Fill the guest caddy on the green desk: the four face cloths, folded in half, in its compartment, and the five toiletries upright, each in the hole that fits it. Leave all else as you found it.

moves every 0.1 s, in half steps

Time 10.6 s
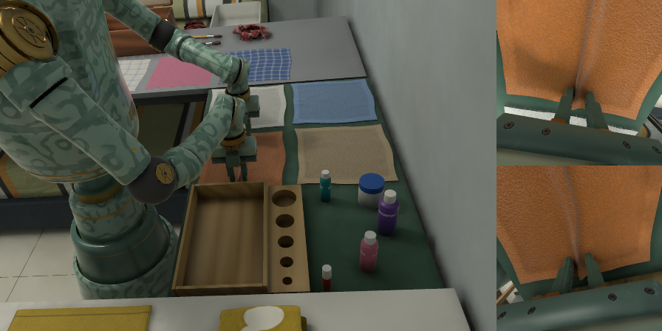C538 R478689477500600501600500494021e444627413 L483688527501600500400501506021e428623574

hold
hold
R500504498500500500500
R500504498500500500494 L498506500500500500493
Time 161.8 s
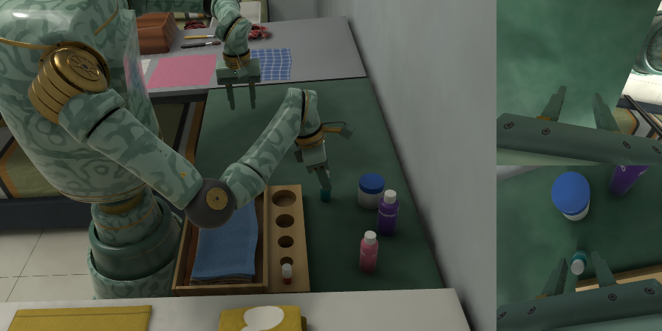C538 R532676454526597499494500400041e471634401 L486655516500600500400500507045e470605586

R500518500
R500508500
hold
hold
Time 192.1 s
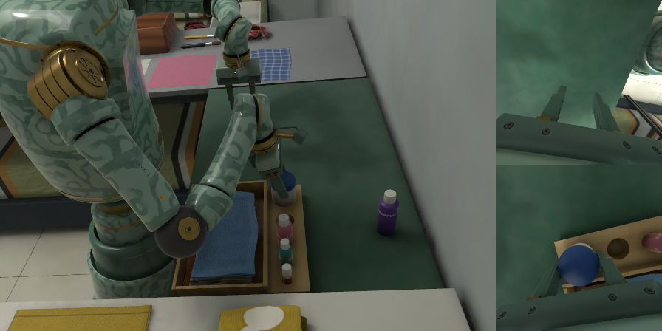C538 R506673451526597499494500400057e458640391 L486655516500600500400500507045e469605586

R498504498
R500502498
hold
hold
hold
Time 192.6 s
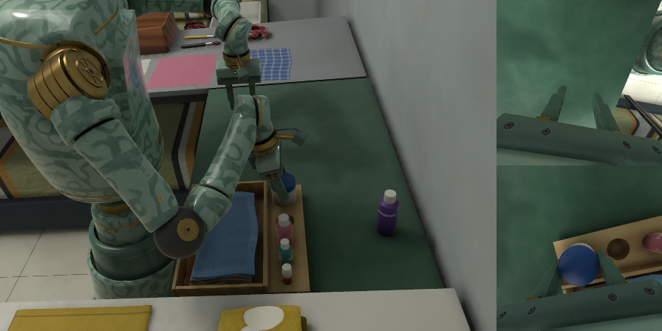C538 R506674450526597499494500400057e457640391 L486655516500600500400500507045e469605586

R498504500
R498508500
R500512500
R500512500
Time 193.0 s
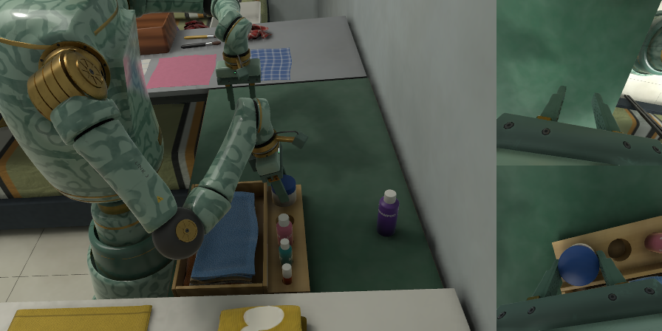C538 R506676450526597499494500400057e456641391 L486655516500600500400500507045e469605586

R498510502
R498508500
R498508500
R500506500
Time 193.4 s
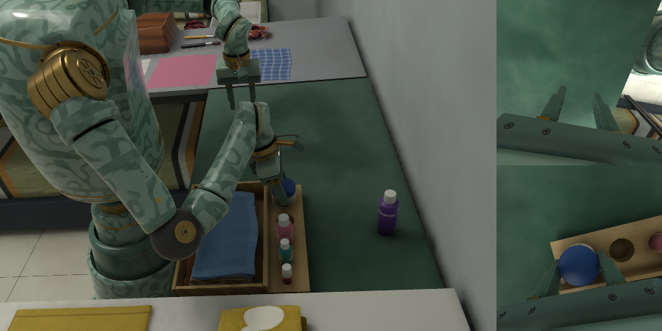C538 R506678450526597499494500400057e455641391 L486655516500600500400500507045e469605586

hold
hold
R498500500500500500512
hold
hold
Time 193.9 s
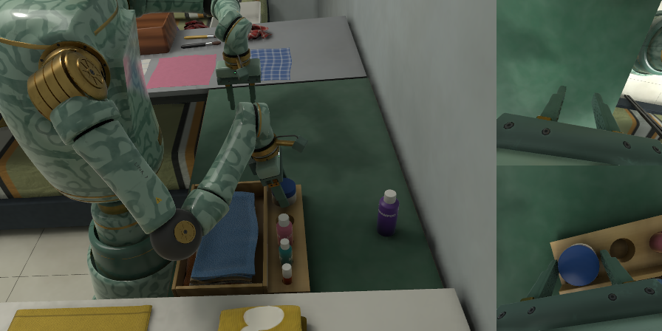C538 R506678451526597499494500400069e455642391 L486655516500600500400500507045e469605586

R500500500
R500498500
R500492500
R500482500
R500468500
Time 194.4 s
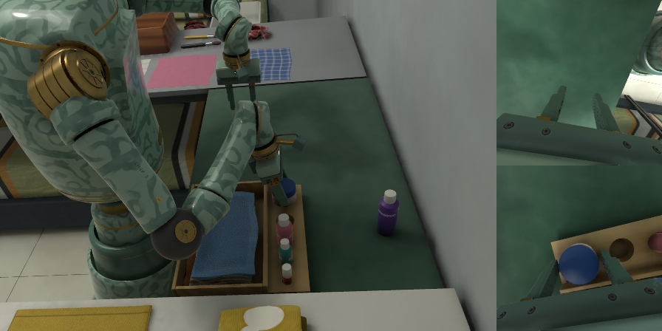C538 R506677451526597499494500400069e456641391 L486655516500600500400500507045e469605586

R498458498
R498450498
R500448500
R500466502
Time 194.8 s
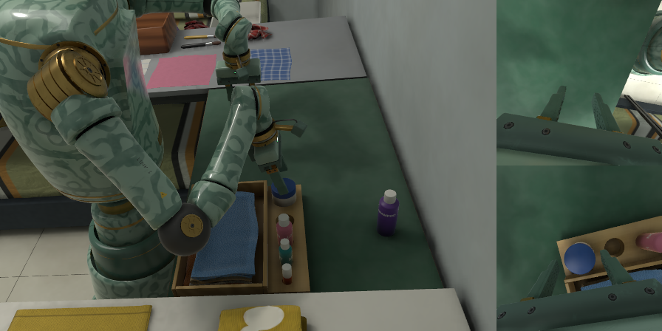C538 R506667450526597499494500400069e461637390 L486655516500600500400500507045e469605586

hold
hold
hold
R515492493500500500497
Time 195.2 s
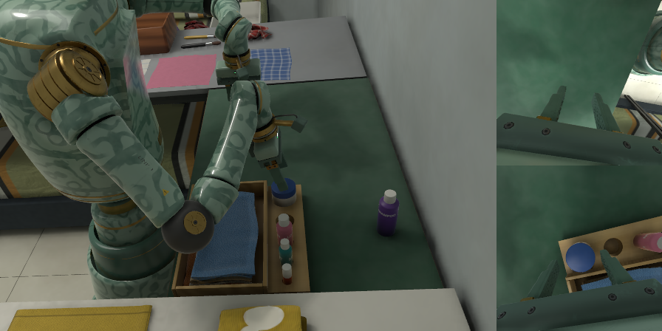C538 R507665450526597499494500400069e462636390 L486655516500600500400500507045e469605586

R535484485500500500496
R556478473500500500496e514488503
R569476466e516488505
R577476461500500500496e518486504
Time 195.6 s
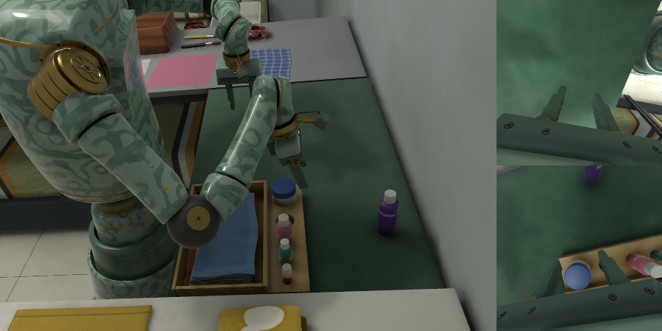C538 R519661444525597499494500400058e465633390 L486655516500600500400500507045e469605586

R581478457
R578482453
R576486451500500498500
R578488451
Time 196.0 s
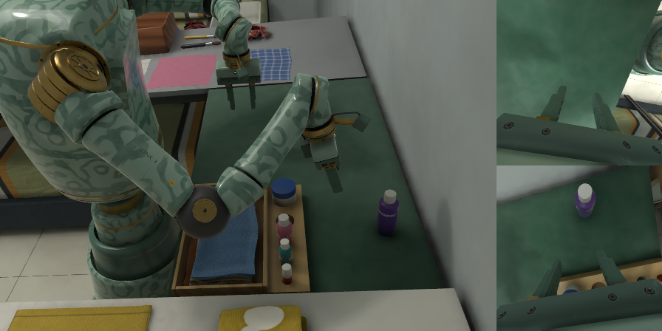C538 R534658436525597499494500400058e469630392 L486655516500600500400500507045e469605586

R580492453
R581498461
R580502467
R568504478
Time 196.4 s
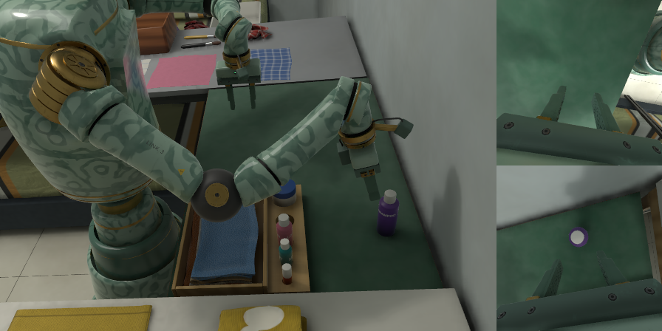C538 R553658427525597499494501400058e476625396 L486655516500600500400500507045e469605586

R551506486
R528504494
hold
hold
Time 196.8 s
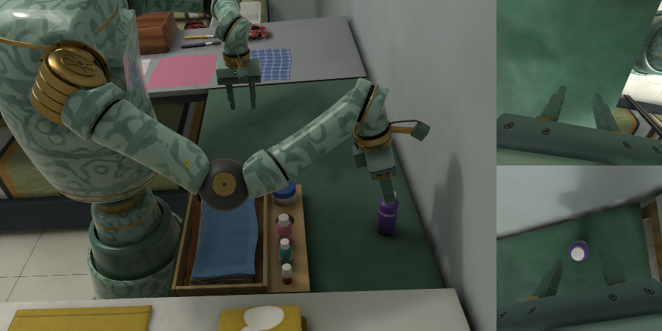C538 R558659426525597499494500400058e479622400 L486655516500600500400500507045e469605586

hold
R502504500
R506510499
R510518501
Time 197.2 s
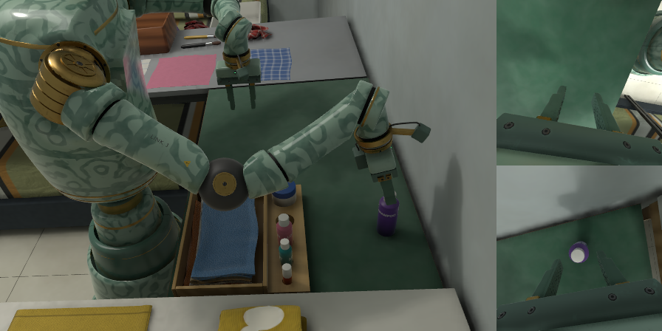C538 R559660426526597499494500400058e479622400 L486655516500600500400500507045e469605586

R512522501500500498500
R508524499
R504526500
R502528500
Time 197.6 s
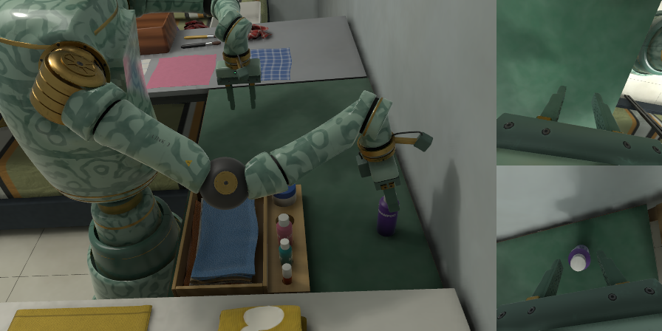C538 R561665426526596499494500400058e479623402 L486655516500600500400500507045e469605586

R502528500
R500526500
R500526500
R500522500
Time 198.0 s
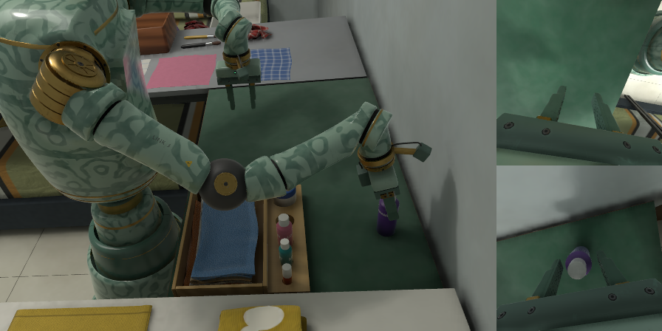C538 R561672426526596499494500400058e479625403 L486655516500600500400500507045e469605586

R500516500
R498508500
hold
hold
hold
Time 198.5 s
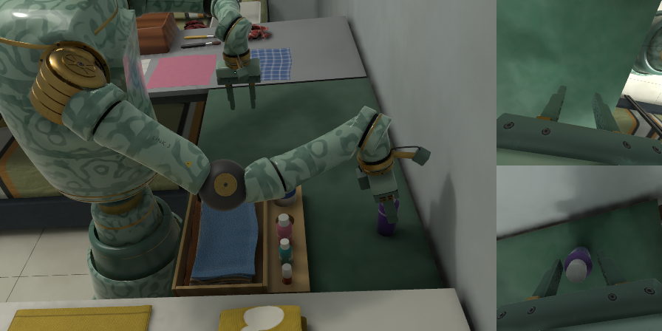C538 R561674426526596499494500400058e478625403 L486655516500600500400500507045e469605586

R500498500500500500497
hold
R500498500500500500497
hold
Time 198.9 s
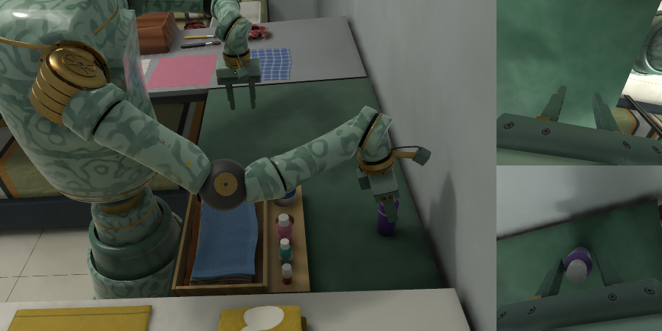C538 R562674426526596499494500400053e479625403 L486655516500600500400500507045e469605586

R498500500500500500497
hold
R498498500500500500497
R500498500
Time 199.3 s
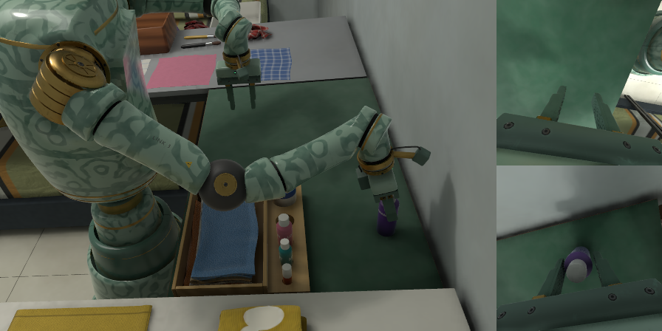C538 R561674426526597499494500400047e478625403 L486655516500600500400500507045e469605586

R500498500500500500497
hold
R498498500500500500497
hold
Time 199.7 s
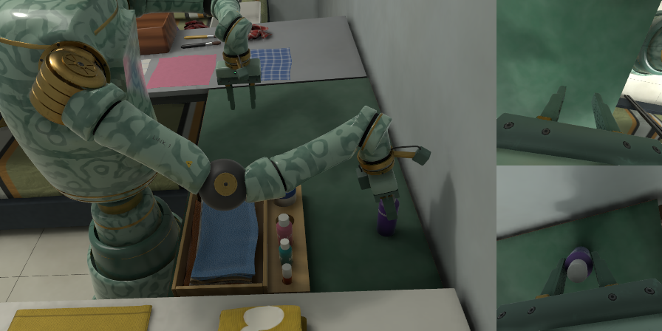C538 R561673426526597499494500400041e479625403 L486655516500600500400500507045e469605586

R500500498500500500497
hold
R500500500500500500497
hold
R498500500500500500497
R498500500500500498497
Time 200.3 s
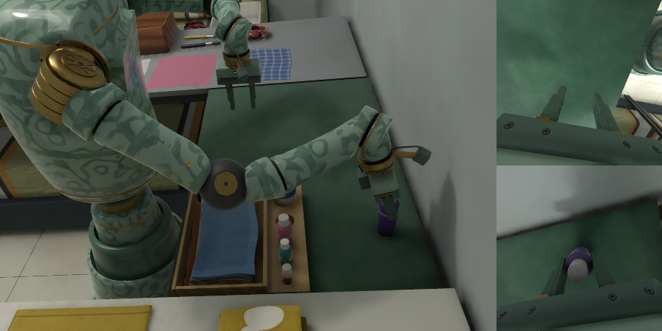C538 R561673426526597499494500400040e479625403 L486655516500600500400500507045e469605586

R498500500500500500497
R500500500500500500497
R500500500500500500497
R498492500500500500497
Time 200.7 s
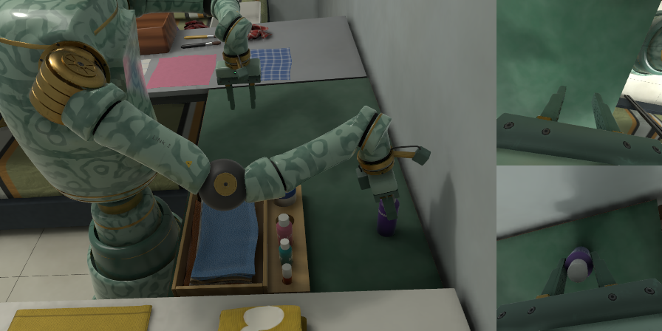C538 R561673426526596498494500400040e479625403 L486655516500600500400500507045e469605586

R498480500
R492466501500500500497
R480458502500502500497
R466458505500500500497
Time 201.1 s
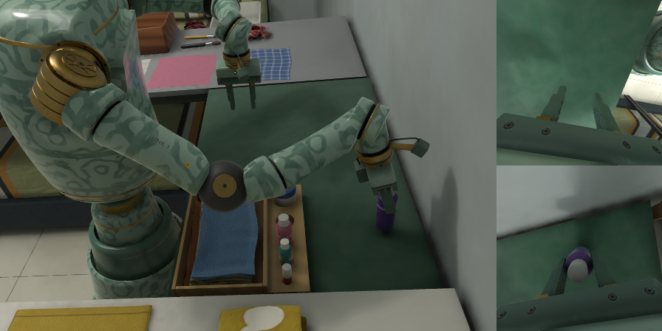C538 R559668426526596498494500400040e478625401 L486655516500600500400500507045e469605586

R452466508500500500497
R443474509500500502497
R439484509500500502497
R440490507500500500497
